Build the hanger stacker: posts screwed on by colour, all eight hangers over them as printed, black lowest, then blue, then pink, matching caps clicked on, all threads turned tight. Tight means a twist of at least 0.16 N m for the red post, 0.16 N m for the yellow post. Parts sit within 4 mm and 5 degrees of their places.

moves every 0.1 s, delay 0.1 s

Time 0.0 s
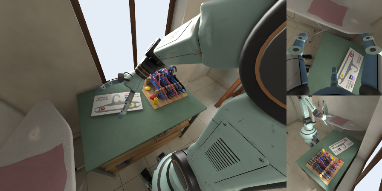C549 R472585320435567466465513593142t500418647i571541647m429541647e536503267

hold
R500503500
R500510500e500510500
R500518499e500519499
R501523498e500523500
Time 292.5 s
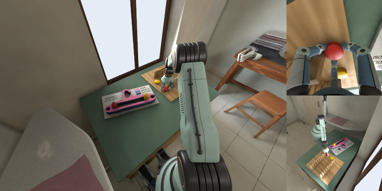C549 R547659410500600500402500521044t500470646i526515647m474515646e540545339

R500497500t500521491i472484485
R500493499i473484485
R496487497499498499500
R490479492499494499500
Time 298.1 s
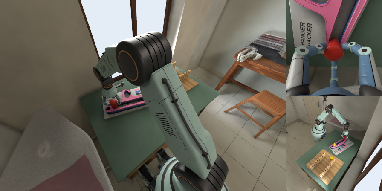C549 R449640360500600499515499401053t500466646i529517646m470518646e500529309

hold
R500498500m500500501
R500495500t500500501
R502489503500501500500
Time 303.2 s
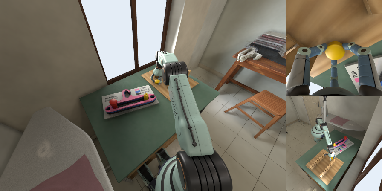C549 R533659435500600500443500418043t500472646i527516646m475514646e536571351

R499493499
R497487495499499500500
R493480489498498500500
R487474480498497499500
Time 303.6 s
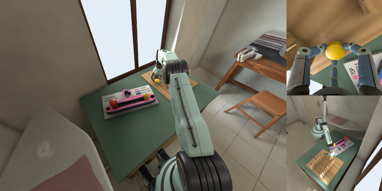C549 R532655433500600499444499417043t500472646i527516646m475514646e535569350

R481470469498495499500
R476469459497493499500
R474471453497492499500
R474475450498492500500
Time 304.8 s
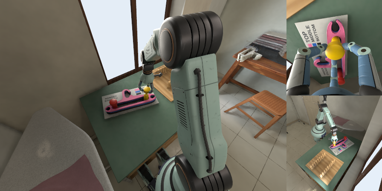C549 R506632382500600500470500404043t500472646i527516646m475514646e524521312

hold
Rm526487487
hold
hold
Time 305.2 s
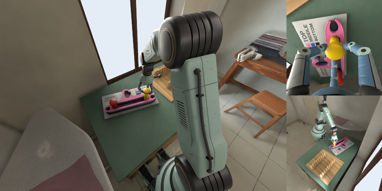C549 R506633381500600499470499404043t500472646i527516646m475515646e524521312

R500506501
R499512501
R499512500
R499509500
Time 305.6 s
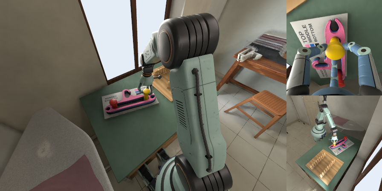C549 R506636382500600499470499404043t500472646i527516646m475515646e523522313

R500508500
R500507500
R500504500
hold
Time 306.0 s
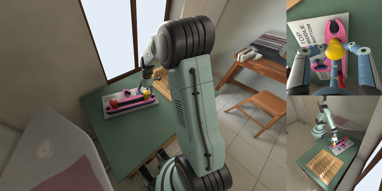C549 R506639382500600499470499405043t500473646i527516646m475515646e523523315

hold
R500504500
R500507500
R500509500
R500512500
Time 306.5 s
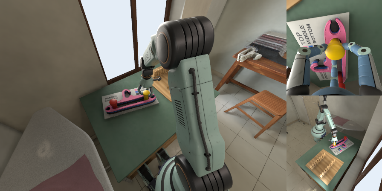C549 R505640382500600499470499404042t500473646i527516646m475515646e522523315

Rm525485487
hold
hold
R501503500
R501497500
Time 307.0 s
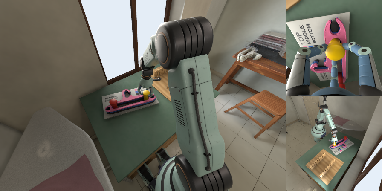C549 R505640382500600499470500404042t500473645i527516646m475515645e522523316

R500497500
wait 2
R501499500t500511496i486492495m514492495
R501500500t500501500i499500500m501500500
Rt500498500i502501500m498501500
Rt500496500i503502500m497502500
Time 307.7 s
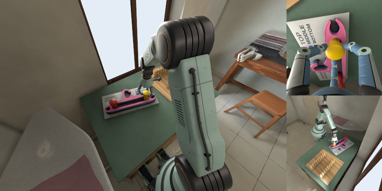C549 R506640382500600499470499404044t500472646i528517646m474516646e523523315

Rt500490500i507503500m493503500
Rt500490500i507503500m492504500
Ri503501500m494503500
Rm498501500
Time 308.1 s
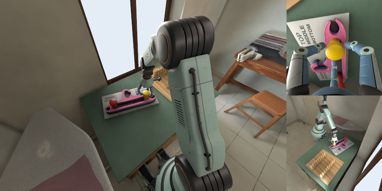C549 R506640382500600499470499404059t500463646i534520646m468519646e523523315

R499498500
R500495500
R500488498502500501500
R501481497504500502500
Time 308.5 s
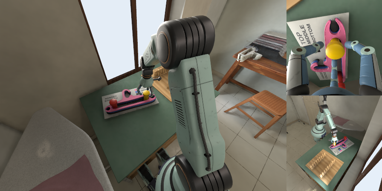C549 R506639382500600499470499404063t500460646i534520646m466520646e523523315

R502473492508499504500
R503467487513499507500
R504464482519499509500
R505465477524499509500
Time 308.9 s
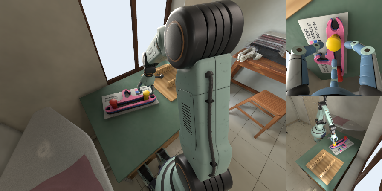C549 R506628379494599511471509405063t500460646i534520646m466520646e527514302

R506469476525501508500
R508474478522502506500
R508481484516502503500
R506487489511501501500
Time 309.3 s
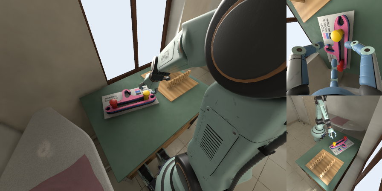C549 R508613370483588545468538413063t500460646i534520646m466520646e534504275

R503494495506501500500
hold
R500500500500500500500
hold
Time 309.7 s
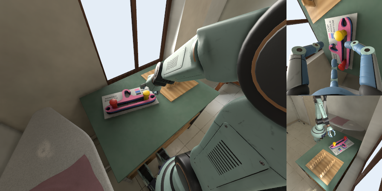C549 R510610367483582555466547419063t500460646i534520646m466520646e536503267

R500500500
hold
hold
hold
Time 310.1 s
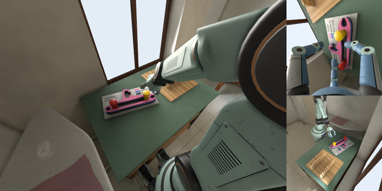C549 R510610367483582555466547419063t500460646i534520646m466520646e536503267

hold
hold
hold
hold
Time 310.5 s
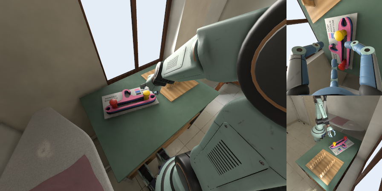C549 R510610367483582555466547419063t500460646i534520646m466520646e536503267

done
